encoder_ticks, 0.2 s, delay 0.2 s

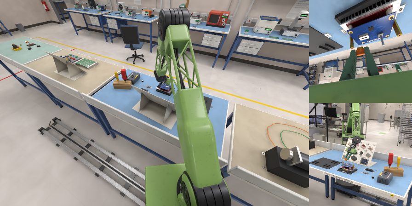R joints -6 52 106 -98 29 138, 953 -24 104, 44 -43 -78, 65 75 -5, 23. Torso joints 816. Base. Camera 19 189 852, 67 -5 -74, -8 -100 0
1982,2639,3251,930,2375,3622,23,816,0,0,2048

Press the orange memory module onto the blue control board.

1985,2658,3284,627,2415,3856,0,816,0,0,2048
